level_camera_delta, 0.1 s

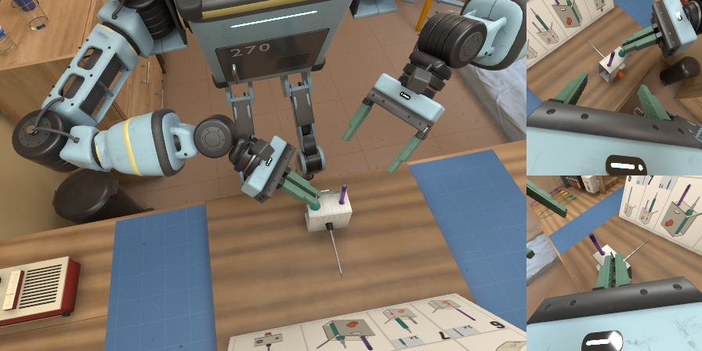R 43 529 273, 80 47 -38, -44 0 -90, 6. L 152 482 339, -53 70 -47, -66 0 75, 90. Base. Camera 665, -8 85 52, 100 9 0

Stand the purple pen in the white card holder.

R500502500500500500518 B500500500
